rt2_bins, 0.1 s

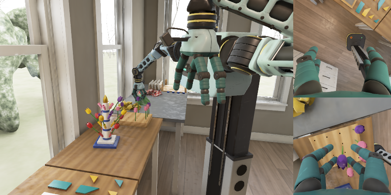R 135 -752 186, -8 -9 -99, -71 71 0, 40, tips 19 -28 131, 19 28 131, -19 19 131, -19 -18 132. L 296 330 502, 0 0 -100, 0 -100 0, 112, tips 19 66 131, 19 -66 131, -19 -66 131, -19 66 131. Base. Camera 537 721 604, -29 -92 -26, -96 30 1

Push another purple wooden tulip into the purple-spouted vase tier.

0 139 133 142 128 128 128 162 128 128 128 128 128 128 128 128 128 128 128 128 128 128 128 128 128 128 0 128 128 128 128 128 128 128 128 128 128 128 128 128 128 128
